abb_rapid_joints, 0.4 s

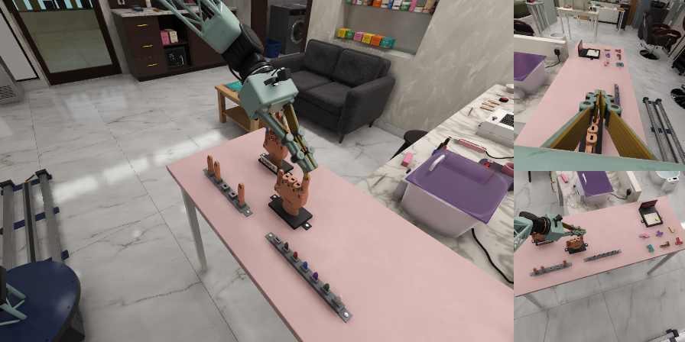R joints 21 65 67 108 -51 119, 958 -625 1038, 1 -80 -60, -100 -1 -2, 1. Torso joints 265. Camera 571 -895 1395, 49 58 -65, 79 -62 3
MoveAbsJ [21.0,65.5,66.6,108.1,-51.4,119.5], vmax, fine, tool0;
g_MoveTo 0.8;
Set_torso [264.6];

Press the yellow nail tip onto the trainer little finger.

MoveAbsJ [21.0,66.2,66.2,108.1,-51.4,119.4], vmax, fine, tool0;
g_MoveTo 0.0;
